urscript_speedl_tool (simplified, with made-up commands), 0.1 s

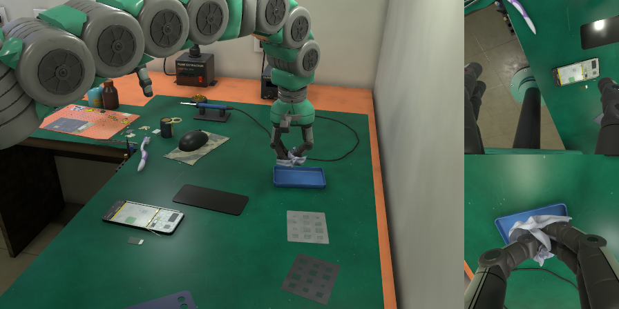R 136 475 846, 7 100 6, -96 5 28, 0, tips 0 -3 145, 12 6 147, -12 7 146. L -231 306 865, 0 100 0, 81 0 -59, 126, tips 0 75 145, 12 -74 147, -12 -74 147. Camera 552, 0 49 87, 100 0 0

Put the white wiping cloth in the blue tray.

right: speedl(in_tool([-0.018, -0.028, 0.143, 0.04, -0.03, -0.16]), a=5)
right: rq_move(254)
right: set_thumb([0.000, 0.000, 0.000])
right: set_index([0.000, 0.000, 0.000])
right: set_middle([0.000, 0.000, 0.000])
left: speedl(in_tool([0.000, 0.001, 0.000, 0.00, 0.00, 0.00]), a=5)
left: rq_move(0)
left: set_thumb([0.000, 0.000, 0.000])
left: set_index([0.000, 0.000, 0.000])
left: set_middle([0.000, 0.000, 0.000])
